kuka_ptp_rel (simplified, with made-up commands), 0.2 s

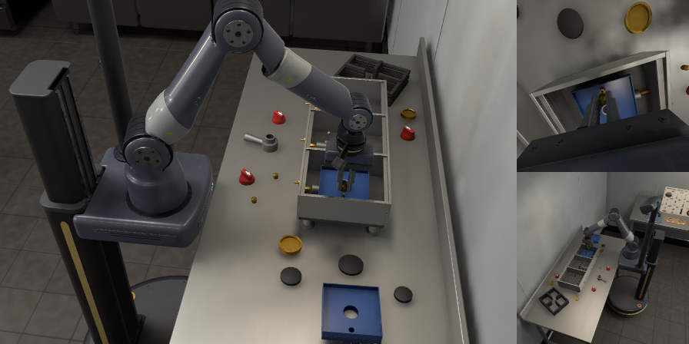R joints -8 40 86 0 54 -80, 520 66 127, -1 -1 -100, -100 3 1, 13. Torso joints 580. Base. Camera 437 -966 1095, -9 73 -67, 99 12 0

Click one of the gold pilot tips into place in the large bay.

PTP_REL {A1 0.18, A2 0.48, A3 -0.25, A4 0.28, A5 -0.20, A6 -0.48}
GRIP(0.3)
